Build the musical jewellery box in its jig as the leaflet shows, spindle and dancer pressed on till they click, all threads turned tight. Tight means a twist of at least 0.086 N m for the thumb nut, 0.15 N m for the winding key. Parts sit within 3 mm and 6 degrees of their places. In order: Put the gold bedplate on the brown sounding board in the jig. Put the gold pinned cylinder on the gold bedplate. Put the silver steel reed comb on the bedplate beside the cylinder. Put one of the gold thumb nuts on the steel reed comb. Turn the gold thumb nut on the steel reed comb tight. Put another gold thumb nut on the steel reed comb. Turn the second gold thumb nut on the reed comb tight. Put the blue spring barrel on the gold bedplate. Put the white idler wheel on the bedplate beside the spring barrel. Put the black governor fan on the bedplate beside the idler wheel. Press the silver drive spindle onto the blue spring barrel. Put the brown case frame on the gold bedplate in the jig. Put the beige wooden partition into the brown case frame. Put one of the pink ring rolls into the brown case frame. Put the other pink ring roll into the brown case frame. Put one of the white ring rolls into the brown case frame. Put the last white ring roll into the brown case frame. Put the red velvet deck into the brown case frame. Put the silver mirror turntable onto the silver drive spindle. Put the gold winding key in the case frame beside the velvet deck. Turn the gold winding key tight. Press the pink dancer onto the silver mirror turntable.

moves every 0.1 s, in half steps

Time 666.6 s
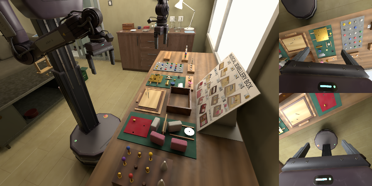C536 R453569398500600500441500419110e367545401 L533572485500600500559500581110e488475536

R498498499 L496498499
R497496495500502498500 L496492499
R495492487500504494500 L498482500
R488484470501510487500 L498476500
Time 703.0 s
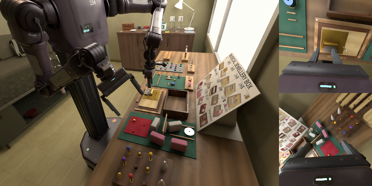C536 R487583345552582479426532441110e384581385 L511621435501600500473500404040e527513499

L582494560500486500500
L583500562500484500500
L583500562500484500500
L583498562500484500500
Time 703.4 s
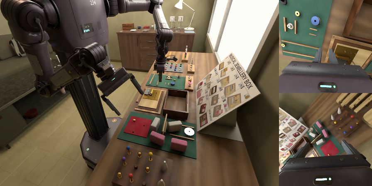C536 R487582346552583478426532441110e384581385 L530620449500600500484500401023e522511512

L582498560500484500500
L582498560502486498500e494490513
L582500560502486498500
L582506558500484500500
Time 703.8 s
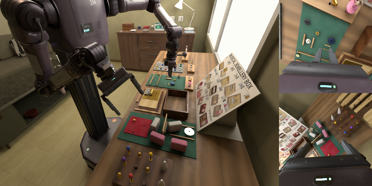C536 R487582346552582478426532441110e384581385 L551620464500600500497500400023e520509517

L565524548500486500500
L538542527
L513544510
L502530502
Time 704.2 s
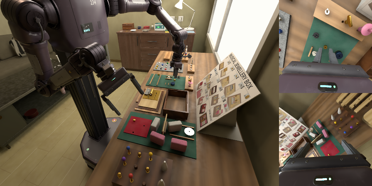C536 R487582346552583478426531441110e384581385 L561627471500600500503500400023e521513515

L498514500
L496504499
L496500501
hold
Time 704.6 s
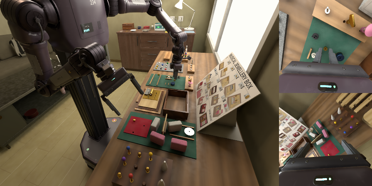C536 R487582346552582478426532441110e384581385 L561630471500600500503500400023e521514514

hold
hold
L498508498500498500500
L498518498
L498518500
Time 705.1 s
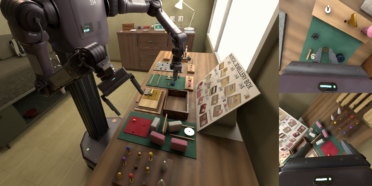C536 R487582346552582478426531441110e384581385 L561633471500600500504500400023e522515513

L498514500
L498508498
hold
hold
